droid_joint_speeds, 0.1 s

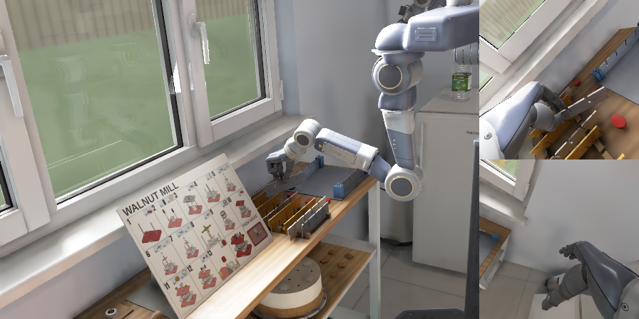R joints 74 84 -49 100 77 -96 18, 460 -374 422, 0 0 -100, 100 0 0, 96, tips 15 -12 123, 21 106 124, 4 106 125, -13 107 122, -28 104 102. L joints 11 0 11 110 18 -68 -24, 463 282 113, 16 0 -99, -99 3 -16, 0, tips 15 -39 124, 24 -53 125, 6 -53 125, -10 -42 56, -22 -42 51. Torso joints 616. Base. Camera -590 1290 706, 74 -59 -33, -65 -75 -10

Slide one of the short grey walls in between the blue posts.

[0.00, 0.00, 0.00, 0.00, 0.00, 0.00, 0.00, 0.00, 0.000, 0.000, 0.000, 0.000, 0.000, 0.000, 0.000, 0.000, 0.000, 0.000, 0.000, 0.000, 0.000, 0.000, 0.000, -0.24, 0.17, -0.25, -0.13, 0.17, -0.17, -0.22, 1.00, 0.000, 0.000, 0.000, 0.000, 0.000, 0.000, 0.000, 0.000, 0.000, 0.000, 0.000, 0.000, 0.000, 0.000, 0.000, 0.000, 0.000, 0.000, 0.00]
